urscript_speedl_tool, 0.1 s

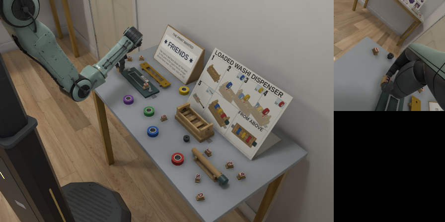R -233 917 1288, -1 100 0, -59 -1 80, 5, tips 20 39 149, 21 73 150, 8 54 76, -13 51 68. Base. Camera 996, 1 69 73, 100 -1 0

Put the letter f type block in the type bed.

speedl(in_tool([-0.074, -0.106, -0.001, -0.01, -0.02, 1.45]), a=5)
rq_move(255)
set_thumb([0.000, 0.000, 0.000])
set_index([0.000, 0.000, 0.000])
set_middle([0.000, 0.000, 0.000])
set_ring([0.000, 0.000, 0.000])
set_base([0.000, 0.000, 0.00])
